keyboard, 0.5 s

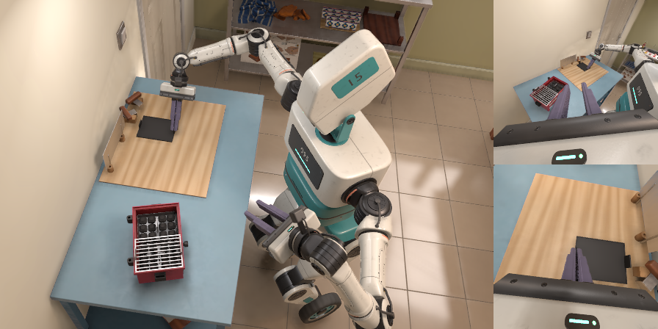R -169 1401 1212, -8 82 -56, -99 0 13, 3. L 104 990 599, -52 49 70, 69 -23 68, 30. Base. Camera 1434, 7 80 60, 100 -8 0

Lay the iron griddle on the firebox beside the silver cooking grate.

R> d4 r38 s32 q1 x3
